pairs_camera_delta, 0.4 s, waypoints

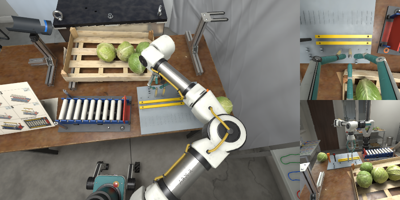R 41 -81 823, -3 42 91, -92 -37 14, 28, tips 0 -21 199, 17 10 199, -18 10 199. Base. Camera 868, 3 -41 -91

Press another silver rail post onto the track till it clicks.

position x=-3 y=+14 z=+35 rotation rx=+0.6 ry=-0.1 rz=+0.0 grip=-1 thumb thumb_x=+0 thumb_y=+1 thumb_z=+0 index index_x=+0 index_y=+0 index_z=+0 middle middle_x=+1 middle_y=+0 middle_z=+0 | base forward=+0 left=+0 turn_left=+0.0
